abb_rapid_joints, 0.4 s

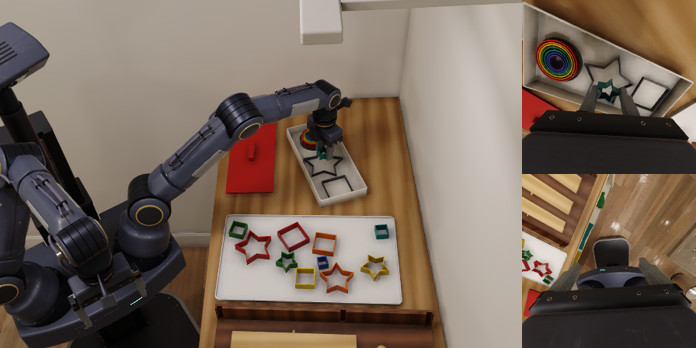R joints 92 -49 94 77 29 98 8, 377 7 311, 0 0 -100, 0 -100 0, 110. L joints 66 33 -37 64 22 69 -7, 88 747 65, 0 0 -100, 100 3 0, 39. Torso joints 502. Base. Camera 1091 3 1358, -60 31 -74, 53 84 -8
T_ROB_R: MoveAbsJ [92.3,-49.0,94.3,77.2,29.2,98.4,7.9], vmax, fine, tool0;
T_ROB_R: g_MoveTo 110.0;
T_ROB_L: MoveAbsJ [66.2,32.9,-36.5,63.8,21.8,68.7,-7.4], vmax, fine, tool0;
T_ROB_L: g_MoveTo 38.8;
Set_torso [502.4];
Set_base [0.0,0.0,0.0];

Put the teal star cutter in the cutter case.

T_ROB_L: MoveAbsJ [66.2,33.2,-36.4,64.5,21.9,67.8,-7.5], vmax, fine, tool0;
T_ROB_L: g_MoveTo 33.1;
Set_base [0.0,0.1,0.0];
